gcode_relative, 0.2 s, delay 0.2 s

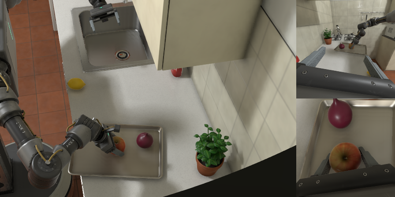R 503 -381 31, 57 5 -82, 8 -100 0, 73. L 554 148 245, 3 -100 -7, -97 -1 -24, 110. Camera 323 -1358 1510, 19 62 -76, 97 -24 5

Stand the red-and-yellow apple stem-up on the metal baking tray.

T1 G91 G1 X0.0 Y0.0 Z0.0 A0.0 B0.0 C0.0 S90.2
